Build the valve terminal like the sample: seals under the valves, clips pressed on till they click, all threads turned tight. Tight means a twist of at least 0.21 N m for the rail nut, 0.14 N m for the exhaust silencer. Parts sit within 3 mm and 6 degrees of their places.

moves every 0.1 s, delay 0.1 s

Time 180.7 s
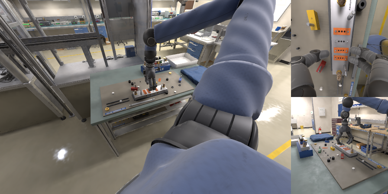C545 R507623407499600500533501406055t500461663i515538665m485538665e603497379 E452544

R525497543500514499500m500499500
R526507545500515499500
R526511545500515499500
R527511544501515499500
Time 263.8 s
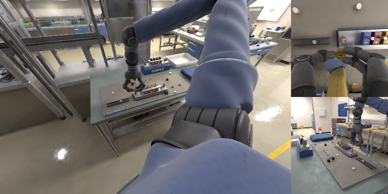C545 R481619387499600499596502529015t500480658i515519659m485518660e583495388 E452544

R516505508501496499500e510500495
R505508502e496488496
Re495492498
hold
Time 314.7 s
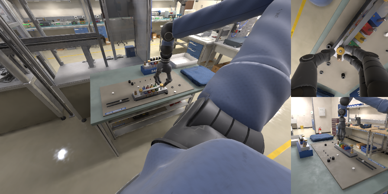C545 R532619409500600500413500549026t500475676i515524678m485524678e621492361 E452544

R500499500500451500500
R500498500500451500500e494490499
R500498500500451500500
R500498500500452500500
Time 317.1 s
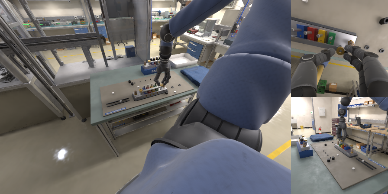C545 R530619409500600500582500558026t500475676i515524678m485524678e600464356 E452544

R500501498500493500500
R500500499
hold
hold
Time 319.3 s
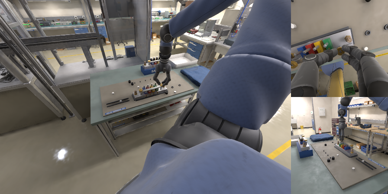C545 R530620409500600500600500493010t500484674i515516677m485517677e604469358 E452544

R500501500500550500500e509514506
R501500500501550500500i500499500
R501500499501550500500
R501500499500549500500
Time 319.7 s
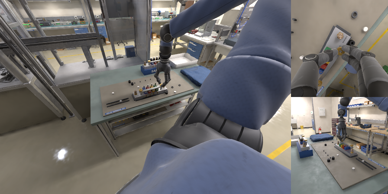C545 R531620410500600500570500429010t500484674i515516677m485517678e608474359 E452544

R501500499500549500500m500497499
R501500499500550500500e508514504
R502500498500550500500
R501500498500550500500
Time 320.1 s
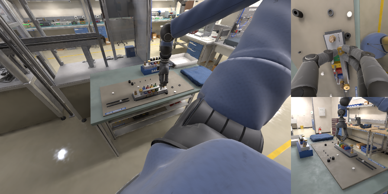C545 R531620410500600500507500400010t500484675i515515677m485517677e612479360 E452544

R501500498500549500500
R502501498500549499500m500498500e507513505
R502500498500550499500
R501500498500550500500
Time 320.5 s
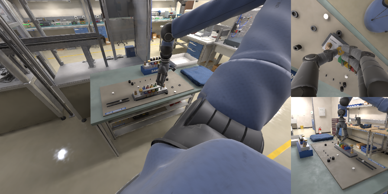C545 R532620410500600500439500420009t500484675i515515677m485517677e616484360 E452544

R501501497500550500500
R501501497500550500500t500502500e506512503
R500500497500550499500
R500500497500550499500
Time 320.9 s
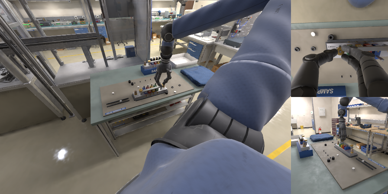C545 R532620409499600500402499481009t500484675i515515677m485517678e619489361 E452544

R500501497500549500500t500501500
R500501497500549500500t500500501
R500501497500549500500t500499501i500501501
R499501497500548500500t500498501m500499500e503510503
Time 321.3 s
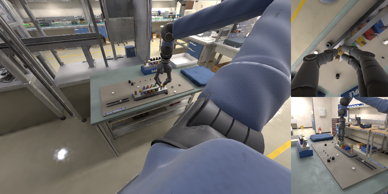C545 R532620409500600500413500550009t500484675i515515677m485517678e622493362 E452544

R499501497500541500500
R499501498500529499500
R500501498500517500500i500501500
R500501498500507500500m500499500
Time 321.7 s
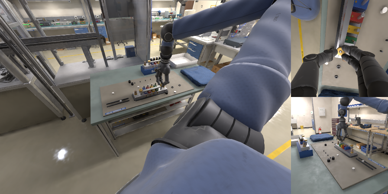C545 R531620408500600500455500589011t500483676i515516678m485517678e623496363 E452544

Rt500499500
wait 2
Rm500499500
Rt500501500m500500501
R500500498t500499500i500502500m500502500
Rt500497500i500503500m500503500
Rt500495500i500505500m500505500
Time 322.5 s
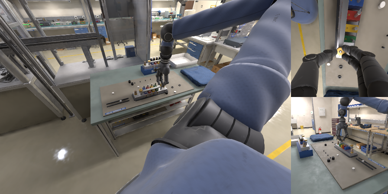C545 R531620408500600500460500592012t500482676i515516677m485518678e623497363 E452544

Rt500494500i500506500m500506500
Rt500495501i500506501m500505500
Rm500502500
hold
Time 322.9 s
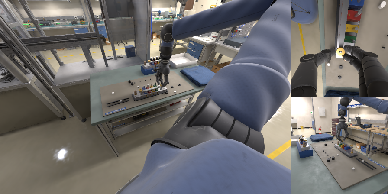C545 R531620408500600500460500592024t500476676i515522678m485524678e623497363 E452544

hold
R500497499
R500496499
R500496499500497500500
R500496499500490500500
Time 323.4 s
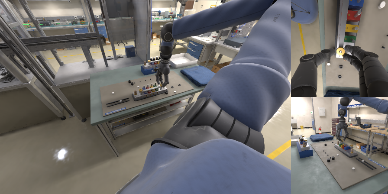C545 R531620408500600500460500592027t500475677i515524678m485524678e623497363 E452544

R501497499500478500500
R501498499500465500500
R501498499500456500500
R501498500500453500500
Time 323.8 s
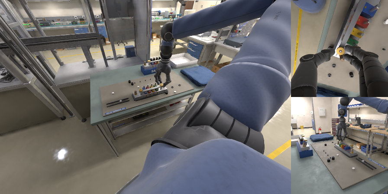C545 R532619408500600500428500569027t500475677i515524678m485524678e622495362 E452544

R501498500500452500500e495490498
R501499500500451500500
R500498500500451500500
R500498500500451500500
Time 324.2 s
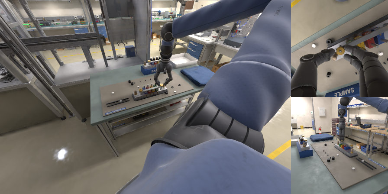C545 R532619409500600500400500505027t500475677i515524678m485524678e620490361 E452544

R500499500500451500500e494490499
R500499500500451500500
R500498500500452500500
R499498500500451500500
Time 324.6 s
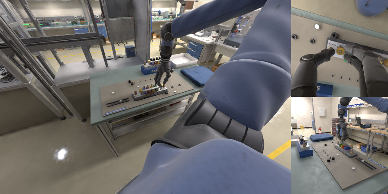C545 R532619409501600500421500438027t500475677i515524678m485524678e617486361 E452544

R499498500500451500500e493490499
R498498500500451501500
R498498499500451501500
R498499499500452500500
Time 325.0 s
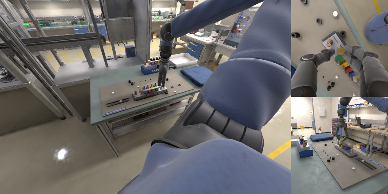C545 R531619410500600500482500402027t500475677i515524678m485524678e614481360 E452544

R499498499500452500500e490489499
R499498498500451500500
R499498497500451500500
R498498498500451501500
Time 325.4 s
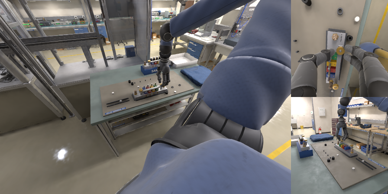C545 R531619410501600500551499414027t500475677i515524678m485524678e610475359 E452544

R499499498500451501500
R499499498500452500500e491490499
R499498497500452500500
R499497497500451501500
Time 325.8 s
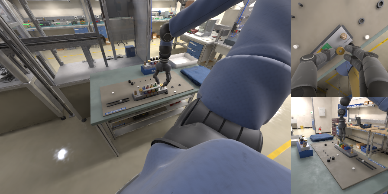C545 R530619410501600500595499468027t500475677i515524678m485524678e606471358 E452544

R500498497500451501500
R500498497500452500500e490490499
R501499496500453500500
R500499497500460500500
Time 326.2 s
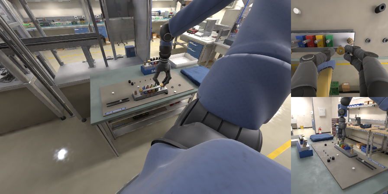C545 R530619409500600500592500538027t500475677i515524678m485524678e601466357 E452544

R501500498500472500500
R501501498500484500500
R500502498
hold
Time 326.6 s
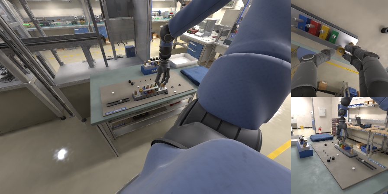C545 R531620408500600500572500569027t500475677i515524678m485524678e599464356 E452544

R500499499500500501500
hold
hold
hold
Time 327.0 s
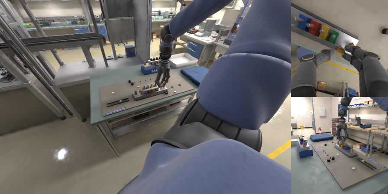C545 R531620408499600500572501569027t500475677i515524678m485524678e600464356 E452544

Rt500505500i500495500m500495500
R500499499
Rt500505500i500494500m500495500
Rt500502499i500498499m500498499
Rt500505498i500496498m500496498
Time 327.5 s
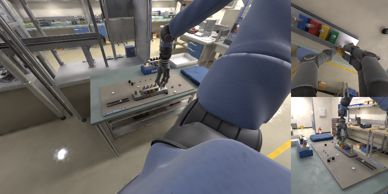C545 R531620409499600500572501569018t500479677i515520678m485521678e600464356 E452544

Rm500496498
Rt500506498i500496499m500495499
Rt500502499i500498499m500497499
R499499499500503500500m500497500
R499499499500510500500i500497500
R499499499501522500500t500502500e502505504
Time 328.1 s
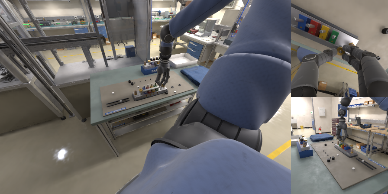C545 R531620409500600500574501568014t500482675i515518677m485519677e600464357 E452544

R500499499501535500500i500498500
R500499500500544500500m500496499
R500500500500548500500
R500500500500549500500
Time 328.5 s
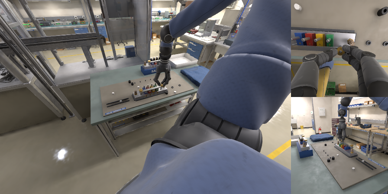C545 R531620409500600500596500528013t500483676i515517677m485519678e602467357 E452544

R500499500500549500500
R500499500500549500500e508513505
R500500500500550499500
R501499500500550499500
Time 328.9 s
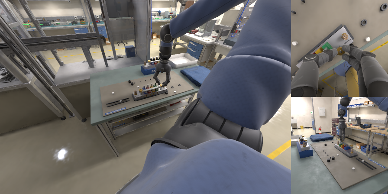C545 R530620410499600500591500459012t500483676i515517677m485519678e606472359 E452544

R501499500501550500500
R501500499501549500500t500503500i500498500m500496499
R502499499500549500500e508514504
R501500499500550500500t500503499
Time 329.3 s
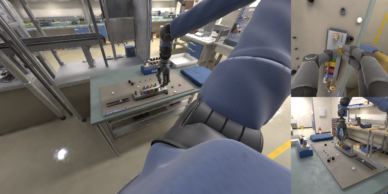C545 R531620410500600500541500409012t500483676i515517677m485518678e611477360 E452544

R502500499500550500500t500501499i500499500m500497499
R502500498500549500500m500498500
R502500498500549500500t500499500i500501500m500499500e507513504
R501500498500550499500
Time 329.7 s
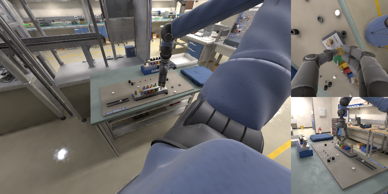C545 R532620410500600500471500404012t500483676i515516678m485518678e615482360 E452544

R501499498500550499500t500501500
R501500498500550500500t500502500i500499500m500498499
R501500498500549500500t500503499m500497499
R501499497500549500500e506512502
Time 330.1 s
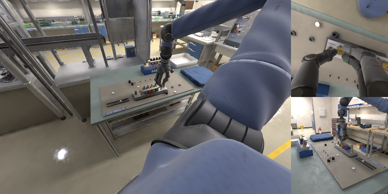C545 R532620410500600500415500447013t500482676i515517678m485518678e618487361 E452544

R500499497500550499500
R500500497500550499500t500501500m500498499
R500500497500549500500
R500500497500549500500e506511502
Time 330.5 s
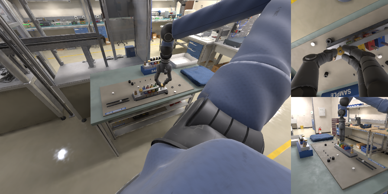C545 R532620409500600499401500517012t500482676i515517678m485518678e620491362 E452544

R499500497500549500500
R499500497500548499500
R499500498500541499500
R499500498500529500500
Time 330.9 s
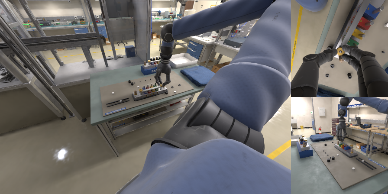C545 R532620408500600499436500577012t500482676i515517678m485518678e622496363 E452544

R500499498501516500500
R500499498501507500500
R500500498500502500500
hold
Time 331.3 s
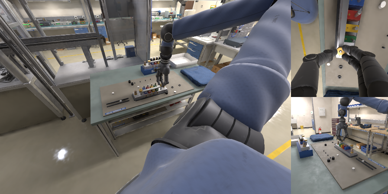C545 R531620408500600500460500592012t500482676i515517678m485518678e623498363 E452544

hold
Ri500499500m500499500
Rt500501500i500499500m500500501
Rt500498500i500502500m500502500
Rt500497500i500503500m500503500
Rt500495500i500505500m500504500
Rt500492500i500508500m500507500
